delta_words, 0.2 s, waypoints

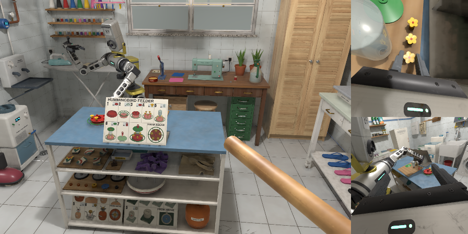R -882 434 2414, 72 7 -69, -69 -6 -72, 110. L -320 843 1761, 67 73 -14, -21 0 -98, 30. Base. Camera 880, 0 42 91, 100 0 0

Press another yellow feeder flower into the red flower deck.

R right 0 L up 1 near 1 cw 1 close 30 B500500500
